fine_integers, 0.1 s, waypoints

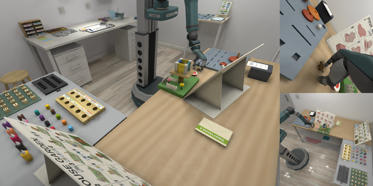R 590 -304 815, -3 -28 -96, 98 -17 2, 22, tips 14 21 124, 15 73 126, 6 44 74. Base. Camera 877 -1315 1357, -50 60 -62, 78 63 -2
59027,-30401,81509,22498,18803,-2985,2244,1419,2079,12398,1489,7291,12561,613,4354,7442,0,0,0

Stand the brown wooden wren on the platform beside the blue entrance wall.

59239,-29968,81459,24228,17810,-1906,2246,1499,2068,12404,1518,7184,12511,604,4368,7469,0,0,-3
